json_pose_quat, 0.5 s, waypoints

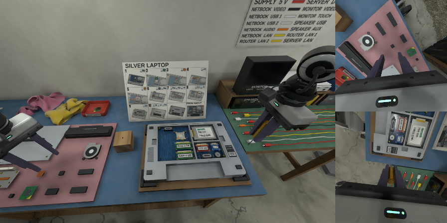R 398 -316 964, 0 0 -100, 100 6 0, 17. L 332 420 919, 1 0 -100, -92 40 -1, 50. Base. Head 0 45. Camera 151 0 1332, 71 0 -71, 0 -100 0
{"right": {"position": [0.398, -0.316, 0.964], "rotation": [0.001, 0.686, 0.728, -0.001], "gripper": 0.017}, "left": {"position": [0.332, 0.420, 0.919], "rotation": [0.005, -0.549, 0.836, -0.005], "gripper": 0.050}, "base": [0.000, 0.000, 0.000], "head": [-0.001, 0.785]}

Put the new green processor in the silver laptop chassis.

{"right": {"rotation": [0.002, 0.686, 0.728, -0.001], "gripper": 0.000}, "left": {"position": [0.250, 0.475, 0.898], "rotation": [-0.001, -0.717, 0.697, -0.001]}}
